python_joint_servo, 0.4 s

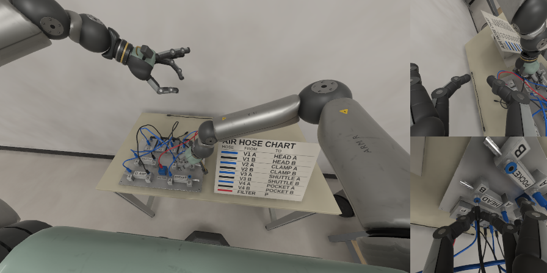R joints 95 4 -116 103 -48 -23 54, 495 114 960, 35 30 -89, -65 76 0, 6, tips 0 -14 144, 23 77 145, 0 9 146, -23 78 145. L joints 123 62 -104 106 -45 38 124, 564 151 1321, 22 -76 -61, -74 28 -61, 30, tips 0 25 145, 23 -103 129, 0 -23 147, -23 -103 129. Torso joints 833. Base. Head 6 49. Camera 133 10 1556, 65 6 -76, 10 -99 0
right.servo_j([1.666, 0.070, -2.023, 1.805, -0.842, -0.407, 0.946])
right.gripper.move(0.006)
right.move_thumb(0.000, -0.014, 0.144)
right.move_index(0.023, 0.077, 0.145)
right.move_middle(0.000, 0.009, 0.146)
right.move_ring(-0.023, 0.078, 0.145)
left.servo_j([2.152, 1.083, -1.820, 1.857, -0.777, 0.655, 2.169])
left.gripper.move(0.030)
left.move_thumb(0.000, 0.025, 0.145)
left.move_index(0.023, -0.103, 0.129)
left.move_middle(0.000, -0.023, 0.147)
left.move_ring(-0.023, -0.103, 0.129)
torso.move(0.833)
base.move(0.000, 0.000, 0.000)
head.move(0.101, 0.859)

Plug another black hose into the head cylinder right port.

right.servo_j([1.657, 0.068, -2.027, 1.806, -0.838, -0.416, 0.944])
right.gripper.move(0.000)
right.move_thumb(0.000, 0.001, 0.138)
right.move_middle(0.000, -0.014, 0.134)
right.move_ring(-0.023, 0.079, 0.145)
left.move_index(0.023, -0.104, 0.128)
left.move_ring(-0.023, -0.104, 0.129)
head.move(0.102, 0.856)
